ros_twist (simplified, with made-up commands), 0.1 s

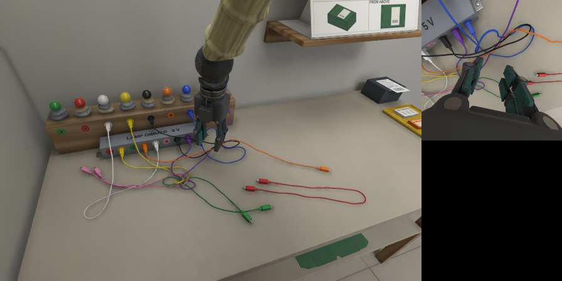R 702 -450 907, 0 1 -100, -96 -30 0, 45. Base. Camera 371 -55 1351, 48 -58 -66, -75 -66 4

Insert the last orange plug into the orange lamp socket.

twist: {linear: {x: -0.190, y: -0.185, z: -0.015}, angular: {x: 0.01, y: 0.01, z: -1.16}}
gripper: {position: 0.050}
cmd_vel: {linear: {x: 0.000, y: 0.000}, angular: {z: 0.00}}
